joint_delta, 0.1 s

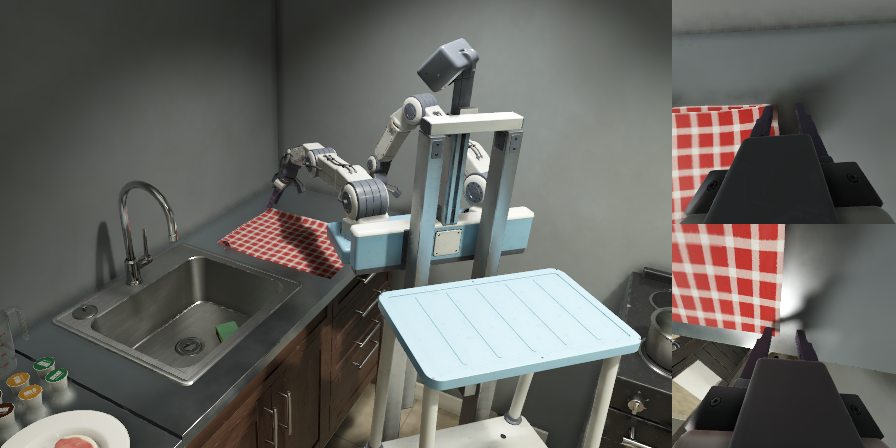R joints -22 54 97 14 33 -36, 683 10 939, -10 10 -99, 71 -69 -14, 34. L joints 6 86 28 -21 44 53, 977 318 941, 37 29 -88, 71 -70 7, 34. Torso joints 855. Camera -1027 664 1886, 85 -26 -45, -28 -96 3

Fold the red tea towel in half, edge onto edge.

R505481500492519505500 L497486498504515496500
